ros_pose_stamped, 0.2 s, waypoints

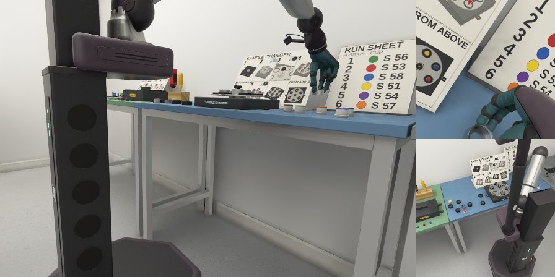R 647 -258 904, 1 0 -100, 100 -7 1, 32, tips 15 22 124, 24 69 125, 6 69 125, -10 40 60, -21 40 54. Base. Camera -217 -698 861, 62 77 -17, 78 -62 3
pose: {position: {x: 0.6467, y: -0.2577, z: 0.9037}, orientation: {x: 0.733, y: 0.680, z: 0.003, w: 0.002}}
gripper: {position: 0.0316}
thumb: {thumb_x: 0.0150, thumb_y: 0.0223, thumb_z: 0.1243}
index: {index_x: 0.0239, index_y: 0.0692, index_z: 0.1253}
middle: {middle_x: 0.0065, middle_y: 0.0687, middle_z: 0.1251}
ring: {ring_x: -0.0097, ring_y: 0.0403, ring_z: 0.0602}
little: {little_x: -0.0209, little_y: 0.0395, little_z: 0.0544}
base: {forward: 0.0000, left: 0.0000, turn_left: 0.000}

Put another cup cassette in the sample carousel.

pose: {position: {x: 0.6144, y: -0.1941, z: 0.9197}, orientation: {x: 0.731, y: 0.683, z: 0.002, w: -0.001}}
gripper: {position: 0.0169}
thumb: {thumb_x: 0.0179, thumb_y: 0.0516, thumb_z: 0.1151}
index: {index_x: 0.0217, index_y: 0.0545, index_z: 0.1212}
middle: {middle_x: 0.0059, middle_y: 0.0545, middle_z: 0.1200}
ring: {ring_x: -0.0098, ring_y: 0.0409, ring_z: 0.0584}
little: {little_x: -0.0207, little_y: 0.0395, little_z: 0.0531}
base: {forward: -0.0001, left: 0.0000, turn_left: 0.000}
